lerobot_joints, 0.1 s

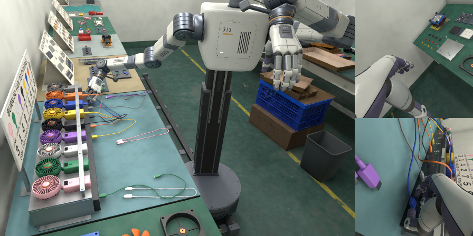R joints -43 22 90 48 100 -75 -151, -92 -738 17, 22 -61 -77, 95 31 2, 16, tips 17 26 106, 17 68 108, 6 45 70, -10 40 62, -22 40 55. L joints 104 12 -74 81 66 -97 64, 607 -15 498, 0 0 -100, -100 0 0, 96, tips 15 12 123, 21 -106 124, 4 -106 125, -13 -107 122, -28 -104 102. Torso joints 792. Base. Camera 1285 -321 791, -84 6 -54, 4 100 5
{"right_j1.pos": -43.4, "right_j2.pos": 22.0, "right_j3.pos": 89.8, "right_j4.pos": 47.7, "right_j5.pos": 100.4, "right_j6.pos": -75.4, "right_j7.pos": -151.0, "right_grip.pos": 16, "right_thumb_x.pos": 17.2, "right_thumb_y.pos": 25.6, "right_thumb_z.pos": 106.4, "right_index_x.pos": 17.4, "right_index_y.pos": 67.9, "right_index_z.pos": 108.1, "right_middle_x.pos": 6.3, "right_middle_y.pos": 44.5, "right_middle_z.pos": 69.8, "right_ring_x.pos": -10.0, "right_ring_y.pos": 40.3, "right_ring_z.pos": 62.0, "right_little_x.pos": -21.9, "right_little_y.pos": 39.8, "right_little_z.pos": 54.8, "left_j1.pos": 103.6, "left_j2.pos": 12.3, "left_j3.pos": -73.8, "left_j4.pos": 81.2, "left_j5.pos": 65.7, "left_j6.pos": -96.5, "left_j7.pos": 64.3, "left_grip.pos": 100, "left_thumb_x.pos": 15.1, "left_thumb_y.pos": 12.0, "left_thumb_z.pos": 123.1, "left_index_x.pos": 21.1, "left_index_y.pos": -105.7, "left_index_z.pos": 124.2, "left_middle_x.pos": 4.0, "left_middle_y.pos": -106.2, "left_middle_z.pos": 125.3, "left_ring_x.pos": -12.5, "left_ring_y.pos": -106.9, "left_ring_z.pos": 121.6, "left_little_x.pos": -28.1, "left_little_y.pos": -104.4, "left_little_z.pos": 102.2, "t1.pos": 792.4, "forward.pos": 0.0, "left.pos": 0.0, "turn_left.pos": 0.0}

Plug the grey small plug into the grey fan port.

{"right_j1.pos": -43.9, "right_j2.pos": 20.2, "right_j3.pos": 90.0, "right_j4.pos": 50.9, "right_j5.pos": 100.4, "right_j6.pos": -75.4, "right_j7.pos": -149.6, "right_grip.pos": 13, "right_thumb_x.pos": 17.2, "right_thumb_y.pos": 27.6, "right_thumb_z.pos": 106.4, "right_index_x.pos": 17.4, "right_index_y.pos": 65.9, "right_index_z.pos": 107.1, "right_middle_x.pos": 6.3, "right_middle_y.pos": 43.5, "right_middle_z.pos": 73.8, "right_ring_x.pos": -10.0, "right_ring_y.pos": 40.3, "right_ring_z.pos": 66.0, "right_little_x.pos": -20.9, "right_little_y.pos": 38.8, "right_little_z.pos": 59.8, "left_j1.pos": 103.6, "left_j2.pos": 12.4, "left_j3.pos": -73.8, "left_j4.pos": 81.3, "left_j5.pos": 65.7, "left_j6.pos": -96.5, "left_j7.pos": 64.3, "left_grip.pos": 100, "left_thumb_x.pos": 15.1, "left_thumb_y.pos": 12.0, "left_thumb_z.pos": 123.1, "left_index_x.pos": 21.1, "left_index_y.pos": -105.7, "left_index_z.pos": 124.2, "left_middle_x.pos": 4.0, "left_middle_y.pos": -106.2, "left_middle_z.pos": 125.3, "left_ring_x.pos": -12.5, "left_ring_y.pos": -106.9, "left_ring_z.pos": 121.6, "left_little_x.pos": -28.1, "left_little_y.pos": -104.4, "left_little_z.pos": 102.2, "t1.pos": 792.4, "forward.pos": 0.0, "left.pos": 0.0, "turn_left.pos": 0.0}
